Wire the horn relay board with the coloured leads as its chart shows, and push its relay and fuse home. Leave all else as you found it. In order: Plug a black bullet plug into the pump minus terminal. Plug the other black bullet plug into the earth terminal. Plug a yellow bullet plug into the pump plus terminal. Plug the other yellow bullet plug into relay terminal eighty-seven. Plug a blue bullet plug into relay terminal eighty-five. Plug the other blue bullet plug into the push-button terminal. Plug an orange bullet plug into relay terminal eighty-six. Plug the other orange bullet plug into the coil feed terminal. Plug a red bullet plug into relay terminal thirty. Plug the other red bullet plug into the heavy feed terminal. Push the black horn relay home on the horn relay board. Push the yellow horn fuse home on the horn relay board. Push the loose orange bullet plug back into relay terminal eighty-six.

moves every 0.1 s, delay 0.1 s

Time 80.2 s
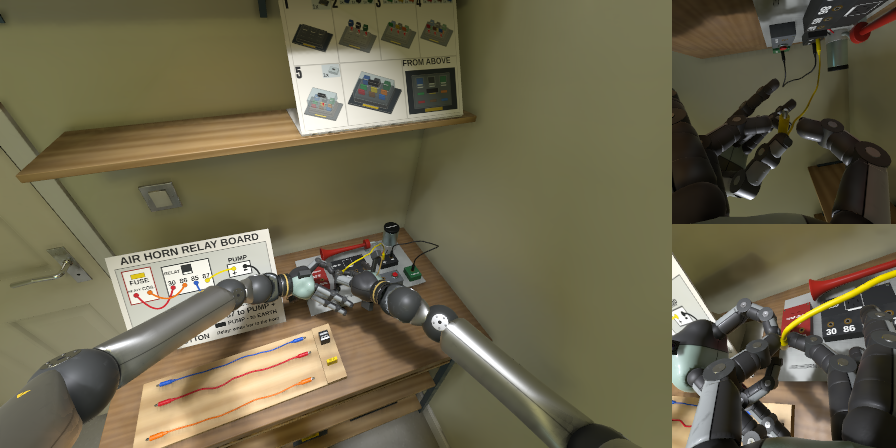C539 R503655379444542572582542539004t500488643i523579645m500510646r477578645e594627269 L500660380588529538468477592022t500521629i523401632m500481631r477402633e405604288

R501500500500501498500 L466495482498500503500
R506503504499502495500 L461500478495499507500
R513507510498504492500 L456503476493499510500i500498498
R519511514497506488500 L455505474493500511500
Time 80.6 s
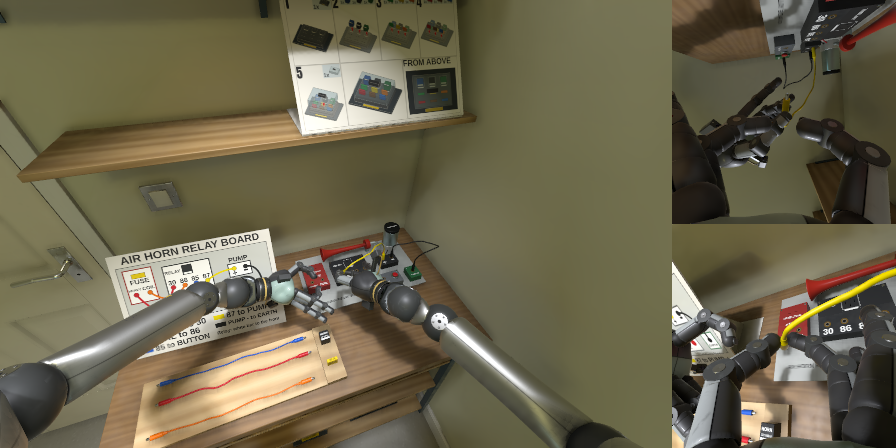C539 R505656380447544572584540538004t500488643i523579645m500510646r477578645e595627270 L484658373585536538468478592022t500521629i523399631m500481631r477402633e391600281

R522513516496507485500e497494517 L454505475493500511500r500496496
R524513518495507484500 L454505474492499511500
R525514519495507484500 L455505474492499511500
R525514519496507484500 L454505474493499511500
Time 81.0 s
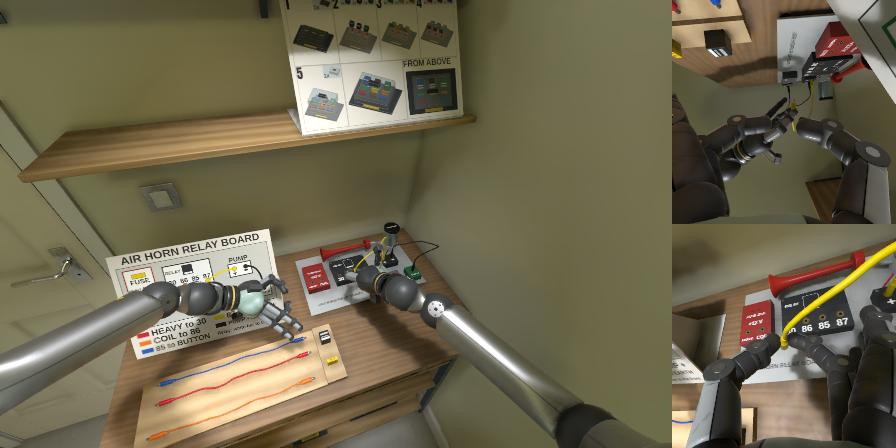C539 R514663387464558573593523528004t500488643i523579645m500510646r477577645e594625276 L464661362577553534470483594022t500521629i523399631m500481631r477402633e377592274

R521514521496506486500 L454505474493500511500r500496496
R517513525496506488500 L454505474492500511500e483478488
R511510530497505491500 L455505475492499511500
R503507533499502495500e479492528 L455505475492499511500
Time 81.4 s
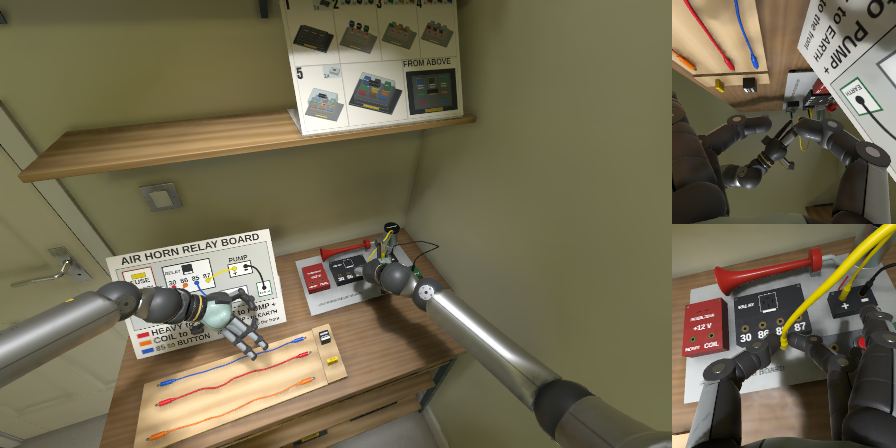C539 R524669397484568572598504518004t500488643i523579645m500510646r477577645e589624284 L443664351567569529471489595022t500521629i523399631m500481631r477403634e368583266

R498504529500501498500e480491525 L456506474492499511500r500496496
R497501523e482493519 L455505474493499511500
R498500514 L456505474493500511500
R499499505 L455505474492499512500
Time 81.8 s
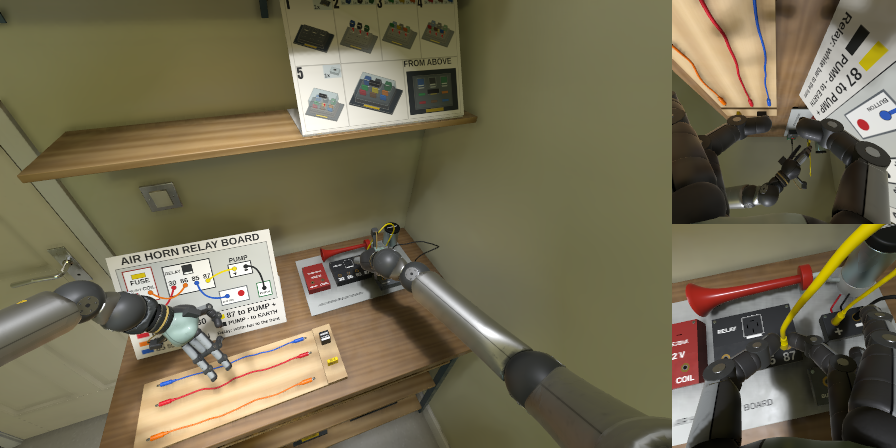C539 R524672410489569571599500516004t500488643i523579645m500510646r477577645e581621294 L423667340553582522470494595022t500521629i523399631m500481631r477403634e362576259

L456506475492499511500r500496497
L455505475492499511500
L456506475492499512500
L455506475493499512500r500496496
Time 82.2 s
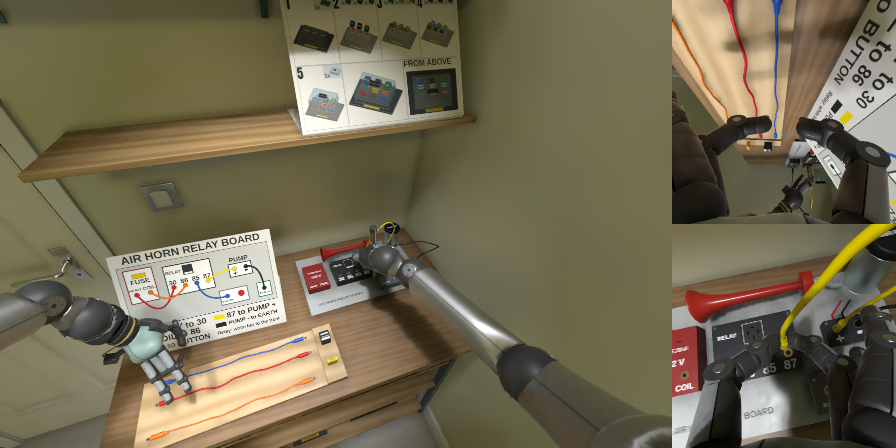C539 R524672412489569571599500516004t500488643i523579645m500510646r477577645e580620295 L402670330539591512470500595022t500521629i523399631m500481631r477402633e359572255

L461510478493499510500
L472518482494499509500r500496497
L485523489496500506500
L499521497498500503500
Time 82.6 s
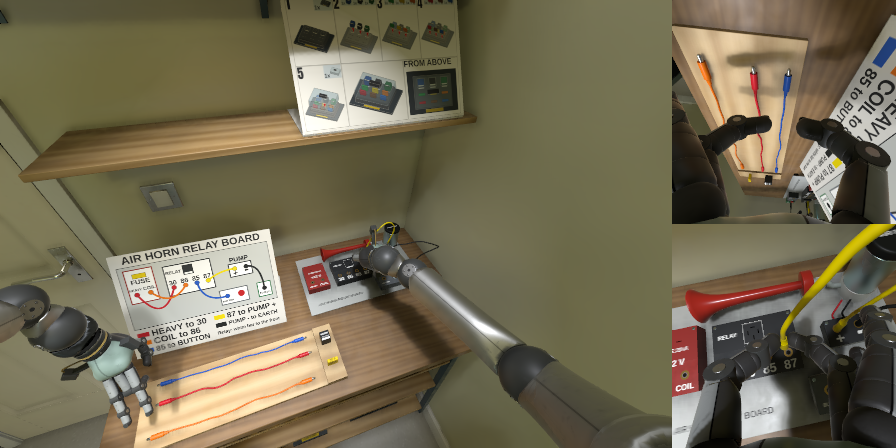C539 R524672412489569571599500516004t500488643i523579645m500510646r477577645e580620295 L386674321525597505468504595022t500521629i523399631m500481631r477401632e358571253

L505515500r500499499
L505506500
hold
hold
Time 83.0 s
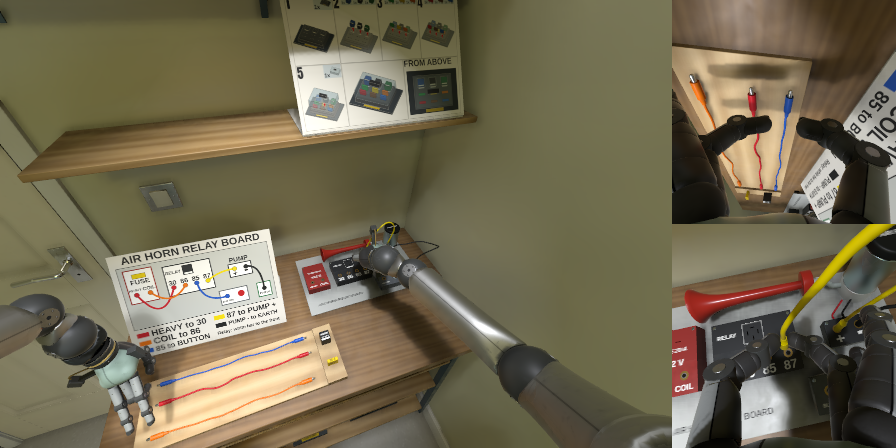C539 R524672412489569571599500516004t500488643i523579645m500510646r477577645e580620295 L384682320521598502468505594022t500521629i523399631m500481631r477397629e359573255

hold
hold
L501499500
R502500500 L502499500
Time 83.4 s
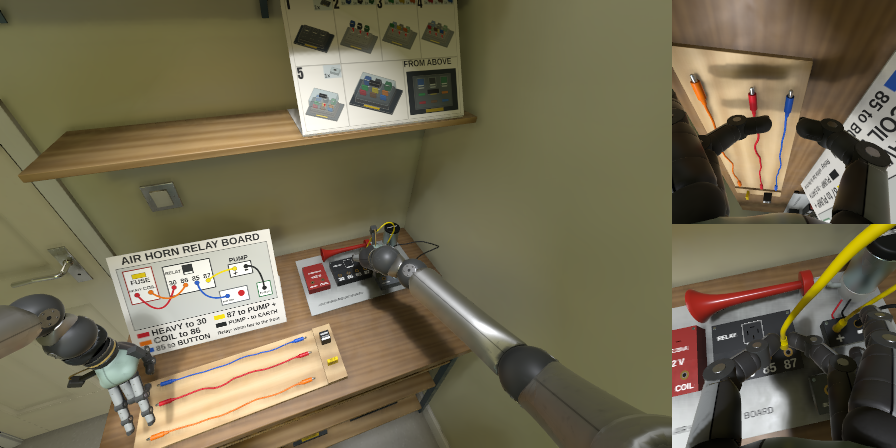C539 R524672412489569571599500516004t500488643i523579645m500510646r477577645e580620295 L384682320521598502468505594022t500521629i523399631m500481631r477398629e359573255

hold
L502498499
R502499499
hold
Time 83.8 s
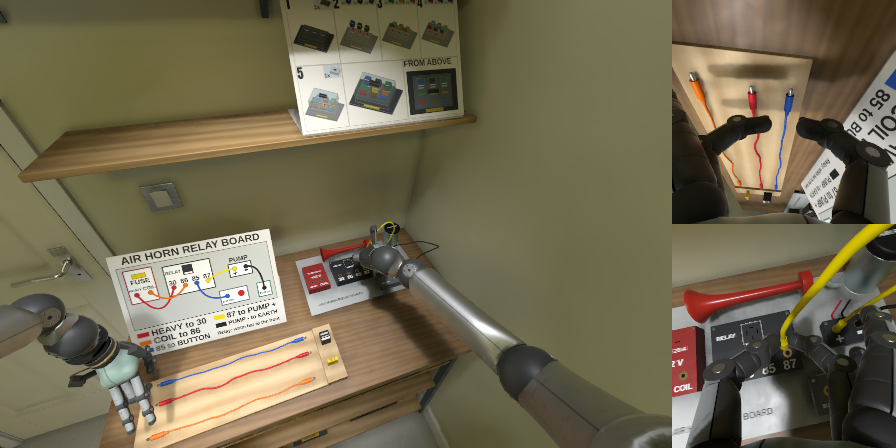C539 R524672412489569571599500516004t500488643i523579645m500510646r477577645e580620295 L385682320521598502468505595022t500521629i523399631m500481631r477398629e359574255

R501501499 L500500499
R501506498501500499500 L498506499
R501510497502500497500 L495513498500501500500
R502512497502500497500 L492518498500502500500e505505509
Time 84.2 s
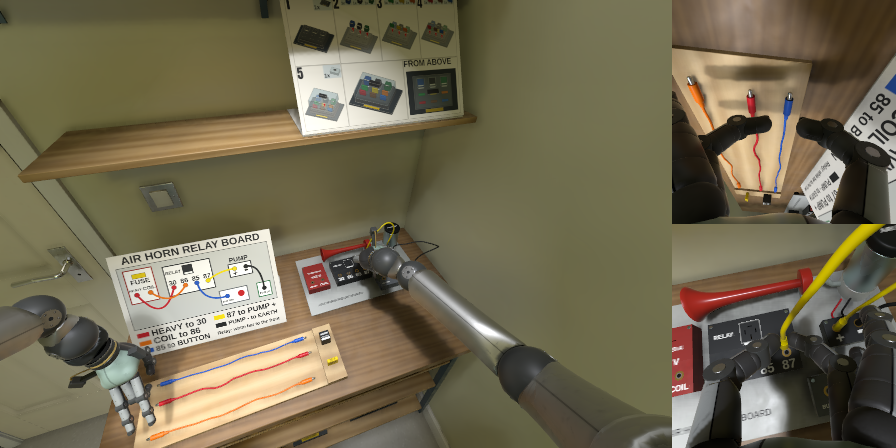C539 R524675412490569572599498516004t500488643i523579645m500510646r477577645e580620295 L384684320521598502468505595022t500521629i523399631m500481631r477398629e360574256

R502512498502500498500 L492521498500502500500
R501510498 L495518499
R501507498 L501514498
R500504499 L507507501
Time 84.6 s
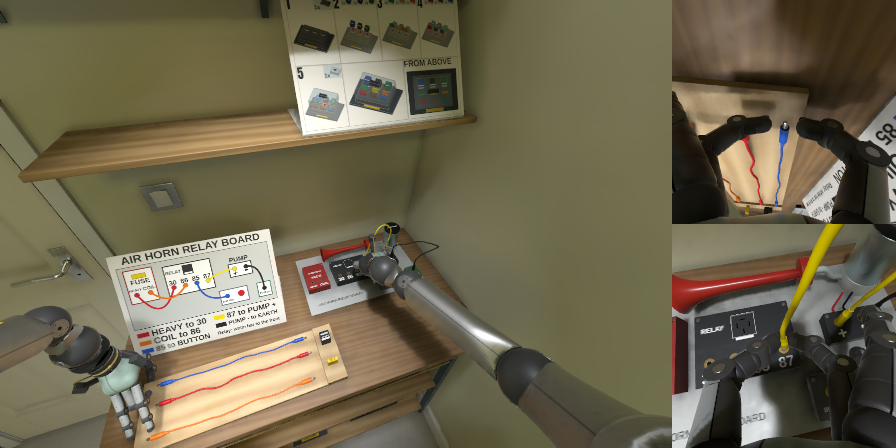C539 R525680411492568573599495516004t500488643i523579645m500510646r477577645e579621294 L381693319522598501470506595022t500521629i523399631m500481631r477398629e362577258

R501504499 L511501502
R501504499 L514499503
R502507498 L513500503
R502509498 L509501502
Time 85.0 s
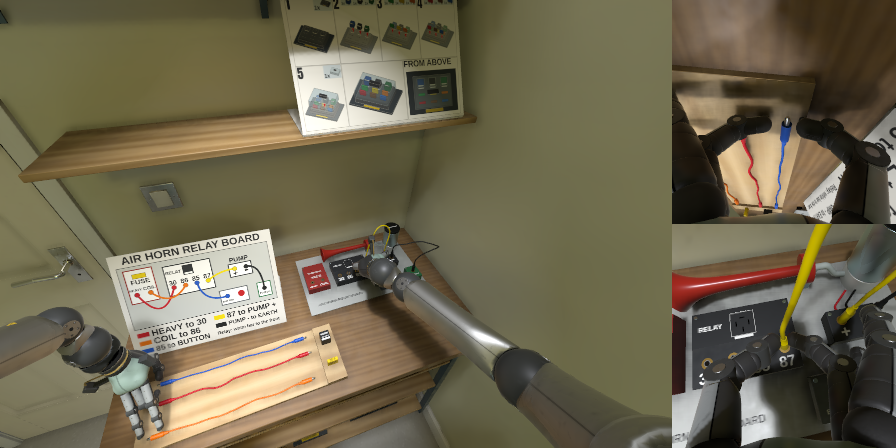C539 R525681412491567573599495516004t500488643i523579645m500510646r477577645e579621295 L385694321521598501470505595022t500521629i523399631m500481631r477398629e363579260

R502512498 L503502501
R502515498
R502516497 L501501499
R502513498
